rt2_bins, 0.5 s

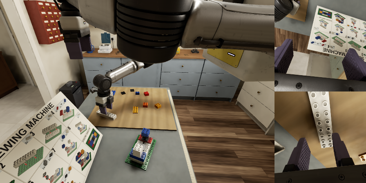R 599 -104 74, -1 0 -100, -46 -89 0, 44. L 614 49 443, 0 0 -100, 0 100 0, 94. Base. Camera 437 516 549, -3 -86 -50, -100 3 0

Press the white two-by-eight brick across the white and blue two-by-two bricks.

0 135 116 118 128 127 126 137 128 128 128 128 128 128 0 128 128 128
